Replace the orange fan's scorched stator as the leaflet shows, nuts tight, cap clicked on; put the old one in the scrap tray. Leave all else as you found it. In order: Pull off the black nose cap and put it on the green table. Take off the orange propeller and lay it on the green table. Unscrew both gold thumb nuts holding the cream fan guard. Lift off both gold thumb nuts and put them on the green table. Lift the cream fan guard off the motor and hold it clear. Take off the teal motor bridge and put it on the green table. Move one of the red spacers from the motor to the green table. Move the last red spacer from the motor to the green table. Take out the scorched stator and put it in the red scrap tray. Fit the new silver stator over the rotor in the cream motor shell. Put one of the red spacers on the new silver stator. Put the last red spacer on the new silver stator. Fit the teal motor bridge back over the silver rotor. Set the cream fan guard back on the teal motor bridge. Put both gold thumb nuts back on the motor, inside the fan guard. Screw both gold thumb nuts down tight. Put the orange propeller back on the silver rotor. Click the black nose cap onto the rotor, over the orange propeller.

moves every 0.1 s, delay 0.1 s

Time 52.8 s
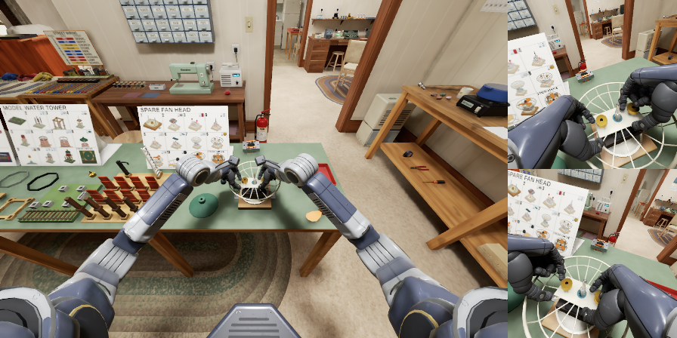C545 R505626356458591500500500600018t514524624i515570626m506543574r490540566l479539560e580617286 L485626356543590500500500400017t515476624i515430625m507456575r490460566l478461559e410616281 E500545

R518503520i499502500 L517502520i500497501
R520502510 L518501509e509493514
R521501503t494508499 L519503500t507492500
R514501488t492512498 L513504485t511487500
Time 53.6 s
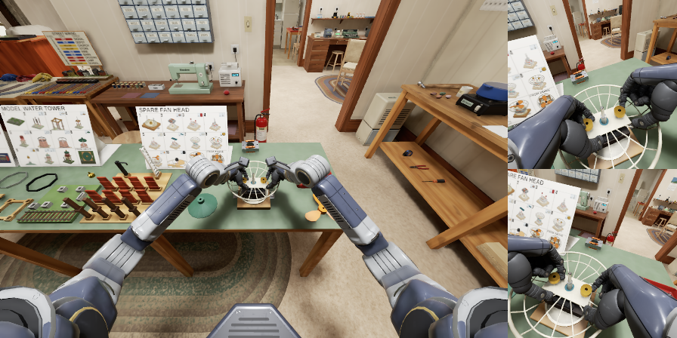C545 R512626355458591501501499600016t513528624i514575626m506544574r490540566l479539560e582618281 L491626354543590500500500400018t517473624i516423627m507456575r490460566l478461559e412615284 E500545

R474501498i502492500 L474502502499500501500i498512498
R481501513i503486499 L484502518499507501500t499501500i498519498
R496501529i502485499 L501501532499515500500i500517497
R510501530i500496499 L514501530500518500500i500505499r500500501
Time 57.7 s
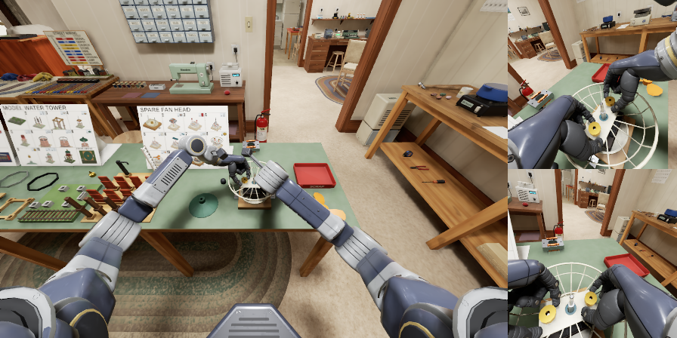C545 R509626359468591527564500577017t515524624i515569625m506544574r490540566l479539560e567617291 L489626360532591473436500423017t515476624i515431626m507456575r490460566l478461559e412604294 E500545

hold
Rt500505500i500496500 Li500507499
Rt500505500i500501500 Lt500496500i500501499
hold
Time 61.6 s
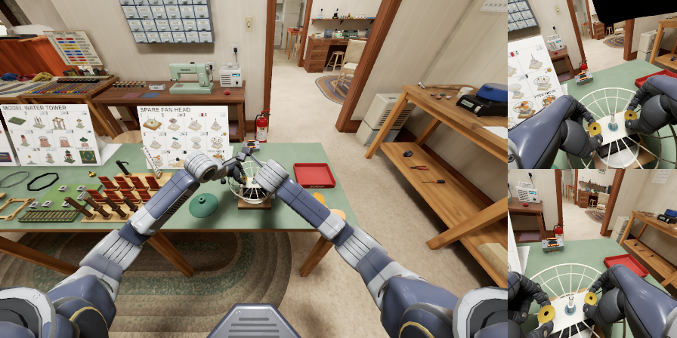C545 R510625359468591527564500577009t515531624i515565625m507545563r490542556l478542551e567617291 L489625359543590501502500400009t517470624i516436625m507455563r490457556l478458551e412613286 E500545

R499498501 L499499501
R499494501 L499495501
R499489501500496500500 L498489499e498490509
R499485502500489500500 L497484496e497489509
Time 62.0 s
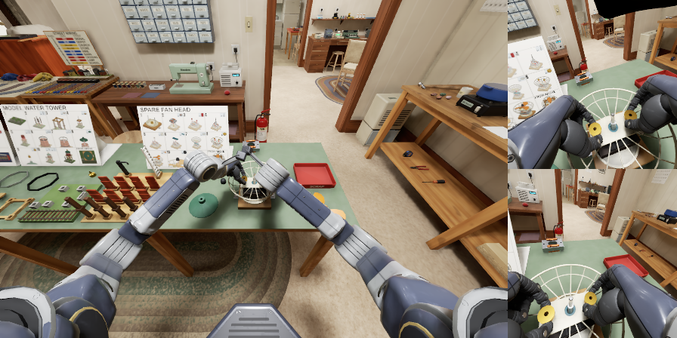C545 R510624359468591527564500577009t516531624i515565625m507545563r490543556l478542550e567617292 L489624359543590501502500400009t516470624i516436625m507455563r490457556l478458551e412612287 E500545

R508487496500486500500 L490486486
R523493484500486500500 L481493470499501500500
R533498475500486500500e532516463 L475499459
R536500472500486500500e530517456 L473501456
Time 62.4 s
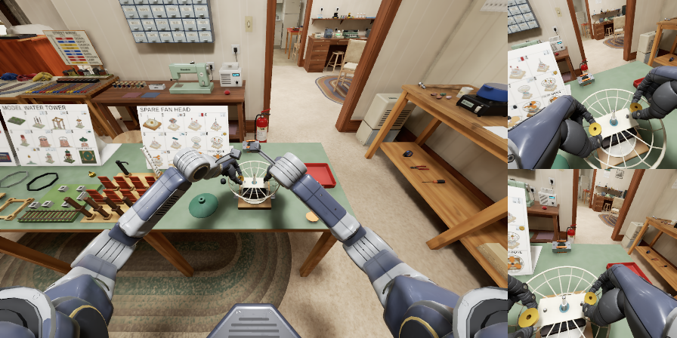C545 R514618355463591521549500587009t516531624i515565625m507545563r490543556l478542550e574617288 L485618352543590501502500400009t516470624i516437625m507455563r490457556l478458551e408612283 E500545

R535503474499486500500e522518452 L475508461
R532508477499486500500e514517452 L480518470499501501500
R523515484499486500500e506516454 L487529481e504519460
R512525493500484500500e498515460 L494541492499501500500e512519461
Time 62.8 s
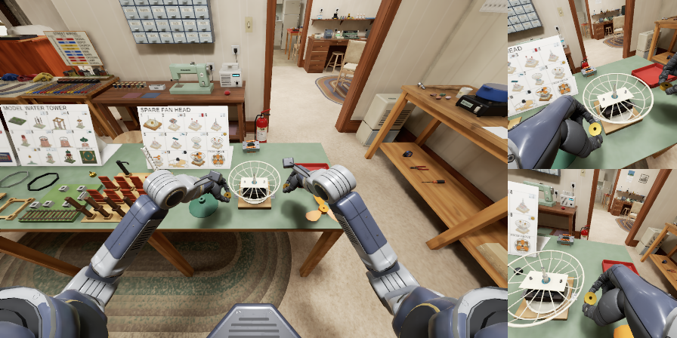C545 R530619344459590513529500596009t516531624i515565625m507545563r490543556l478542550e584625270 L475621335543591501502500400009t516470624i516437625m507455563r490457556l478458551e404621266 E500545

R504533499500483499500 L498545499e516518465
R501536502500484499500 L499541501500501500500e515514472
R500535503500488500500 L499535501e512509478
R499534502499494500500 L499531501e509506483
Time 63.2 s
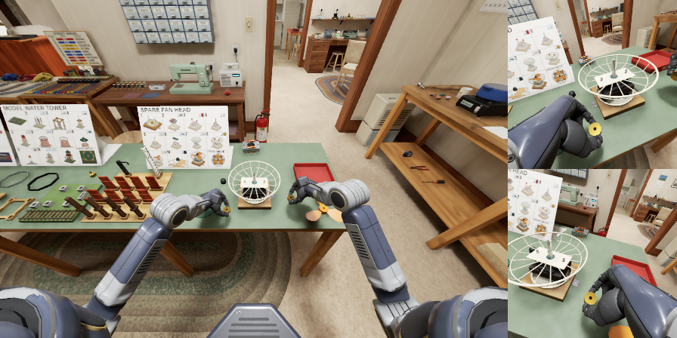C545 R534630341458591504508500600009t516531624i515565625m507545563r490543556l478542550e582630256 L474637333543590500501500400009t516470624i516437625m507455563r490457556l478458551e410628249 E500545

R498531501 L499524501
R498528501 L499517500
R499523501 L498511500
R500516501
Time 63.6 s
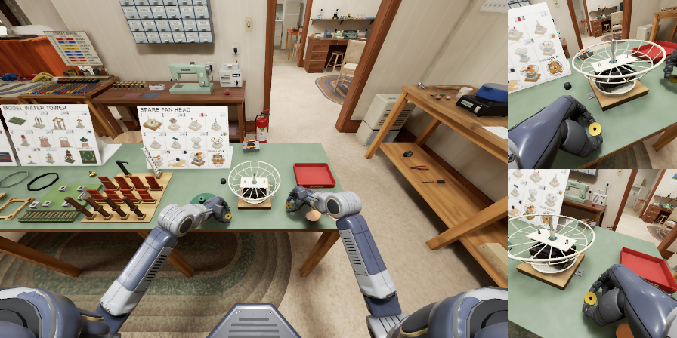C545 R534644341457590499499500600009t516531624i515565625m507545563r490543556l478542550e575634249 L474649333543590500500500400009t516470624i516437625m507455563r490457556l478458551e412630243 E500545

R500509501
hold
R499502502
Rt500514496
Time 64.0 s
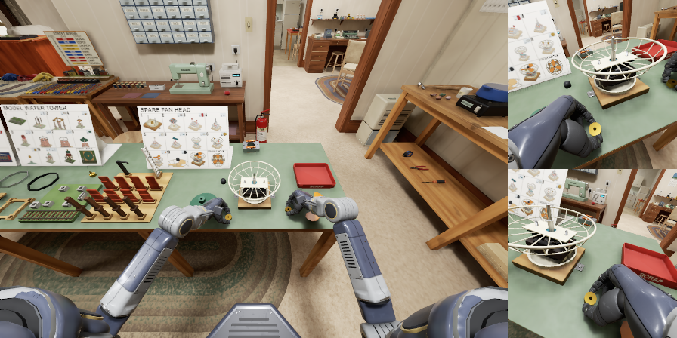C545 R534650341457590500500500600009t516531624i515565625m507545563r490543556l478542550e572635246 L474650332543590500500500400009t516470624i516436625m507455563r490457556l478458551e412630243 E500545

hold
Rt500507498i501493498 L499503502t500493498i501507498
R499503502t501500500i500499500 Lt499500500i500501500
Rt500498500i500501500 Lt500501500i500498500
Rt500497500i500503500 Lt500503500i500497500
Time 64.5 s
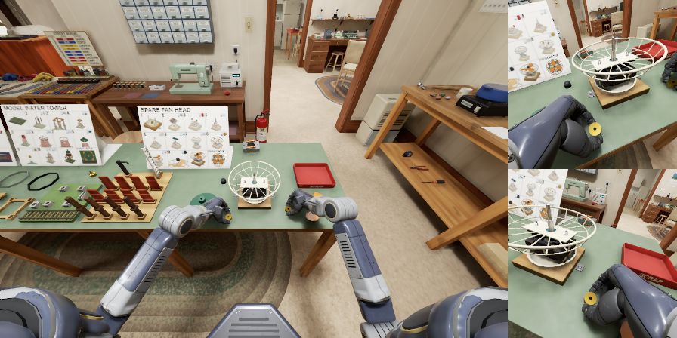C545 R534650341457590500500500600010t516529625i515565625m507545563r490543556l478542550e572635247 L474650333543590500500500400010t517471624i516436626m507455563r490457556l478458551e412630243 E500545

R499502501t500497500i500504500 L499502501t500504500i500496500
R499501501t499491500i500509500m500499503r500499502l500499501 Lt499509500i500492500m500501503r500501502l500501501
R498493501t499481500i500519500m500499506r500497503l501498505 L499494501t499519500i500482500m500501506r500500504l501502505
R498480502t498480499i500519499m500500506r500498506l500499504 L499481501t498529499i500472499m500500506r500501504l500501503
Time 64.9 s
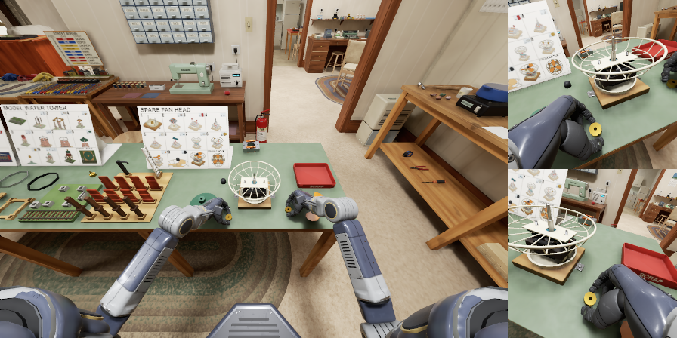C545 R534650341458591500500500600020t516523625i515572625m507544564r490542557l478541551e572635246 L474650332542591500500500400019t516477624i516429625m507456565r490458557l478459552e412630243 E500545

R499468502t499491500i500508500m499500506r500499504l501498504 L499468501t499527499i500473499m499500506l501502503
R499461501t499500500i500499500m499500506l501499504e525488519 L499461502t499516500i499485500m499500505r500503504l501502503
R501458503t500503500i500496500r500500502l501499504e528484524 L499457502t500506500r500502504e486487535
R506456506500500499500i500497500r500500502e529480528 L499455502m500500502r500501504e483481541
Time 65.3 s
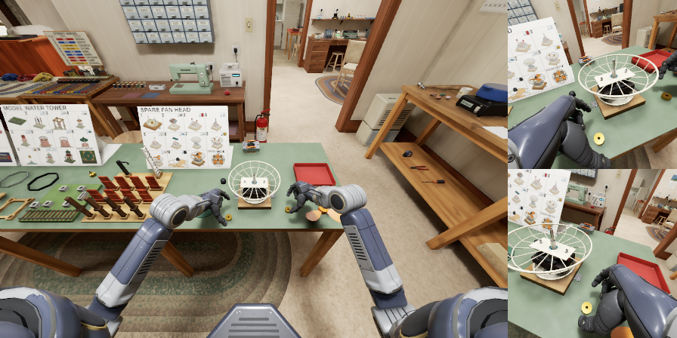C545 R534635341458591500500500600038t515511624i515583625m506544573r490540562l479539557e580631254 L474634333542591500500500400064t515507624i515399625m506456573r490460563l479461557e410628250 E500545

R514459511500500497500r500500502 L504460508499500503500t500499500i500501500l500500501e485475551
R523464518500500495500r500500502l500500501 L512469518500500507500r500500502l500500501e493468563
R529468522500499494500r500500502 L520480529500500511500e504463570
R532469523500499493500 L527490538500500515500l500499501e518460571
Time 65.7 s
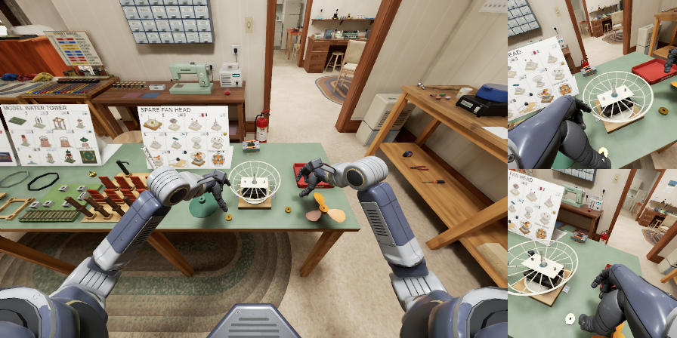C545 R542617347463593500500500600035t515512624i515581625m506544574r490540565l479539559e593620268 L477618338535594500500500400062t515506624i515401625m506456574r490460566l479462558e404618272 E500545

R525476518500500494500 L530496542500500517500e530458566
R510489508 L531498541500500517500
L528502532501500514500
L523509520501500508500
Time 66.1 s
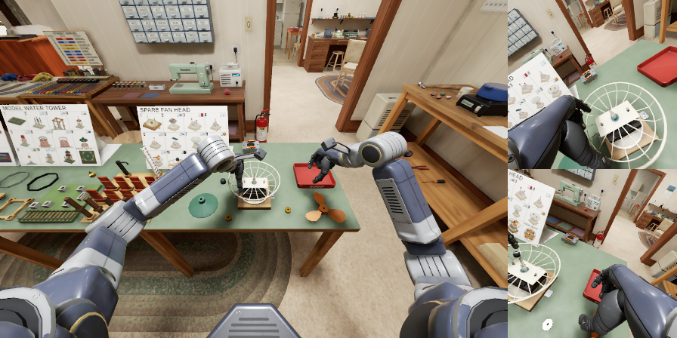C545 R551609352469595500499500600035t515512624i515581625m506544574r490540566l479539560e599609276 L488616353513599499500499400062t515506624i515401625m506456574r490460566l479461559e414600299 E500545

L519517510501500504500
L517521504
L513518501
L505510501
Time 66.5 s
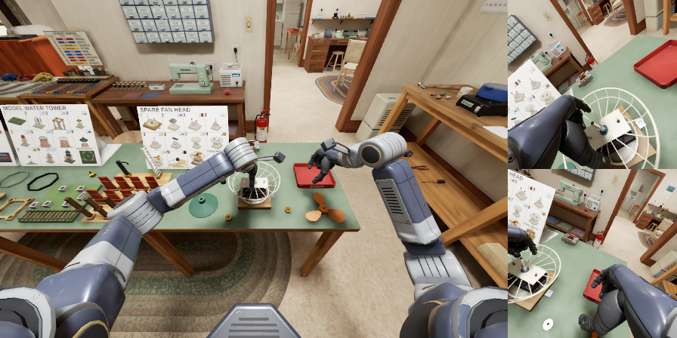C545 R551609352469595500499500600035t515512624i515581625m506544574r490540566l479539560e599609276 L497621359505600500501500400062t515506624i515401625m506456574r490460566l479461559e424597305 E500545

R499501502 L500504501
hold
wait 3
Rt500498501i501504501m500500505
Rt500490501i503512501m499504522
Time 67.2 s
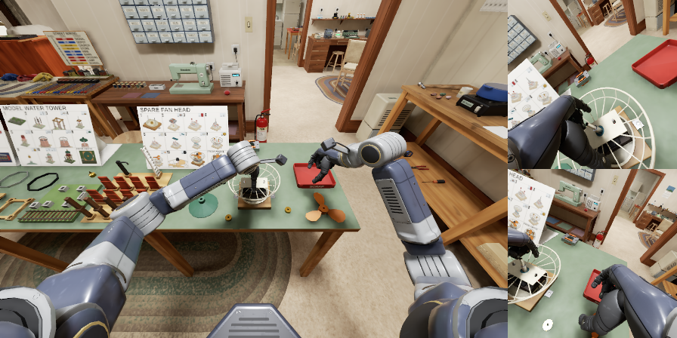C545 R551609352469595500499500600035t515512624i515581625m506544574r490540566l479539560e599609276 L499623359505600500501500400062t515506624i515401625m506456574r490460566l479461559e425598305 E500545

Rt500482500i505519500m499527543
Rt500480498i506519498m500552543
Rt500486498m501554525
Ri503505498m501536506
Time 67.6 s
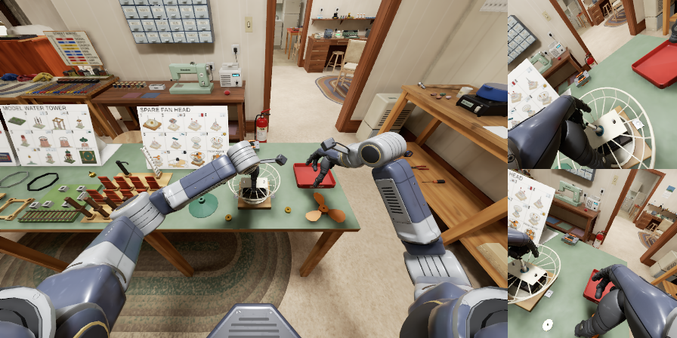C545 R551609352469595500499500600065t515498625i519598626m505558611r490540566l479539560e599609276 L499623359505600500500500400062t515506624i515401625m506456574r490460566l479461559e425598305 E500545

Ri502501500m501516500
Ri501501500
L499502501
L499508501
